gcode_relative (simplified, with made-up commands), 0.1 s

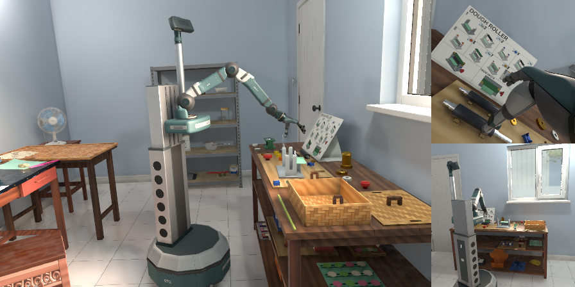R 661 356 172, 14 20 -97, 91 35 20, 96, tips 15 -12 123, 24 105 124, 6 106 125. Base. Camera 1027 -1706 543, -41 89 -20, 91 40 -5

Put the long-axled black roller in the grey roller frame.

G91 G1 X-0.3 Y-0.3 Z-8.9
